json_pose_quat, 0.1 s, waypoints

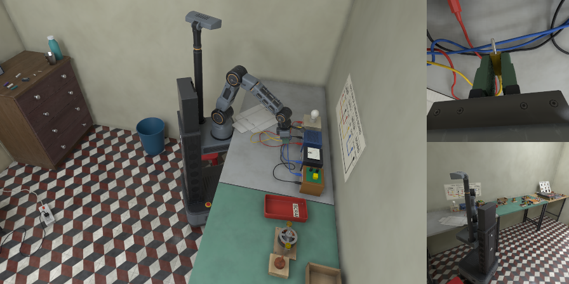R 370 -308 95, 21 -10 -97, -45 -89 -1, 13. Base. Camera -320 -1351 1195, 17 70 -69, 97 -23 1
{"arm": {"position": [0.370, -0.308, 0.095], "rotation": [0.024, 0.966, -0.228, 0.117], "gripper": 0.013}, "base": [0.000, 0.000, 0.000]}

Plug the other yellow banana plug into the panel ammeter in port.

{"arm": {"position": [0.376, -0.351, 0.073], "rotation": [0.026, 0.967, -0.225, 0.119], "gripper": 0.000}}
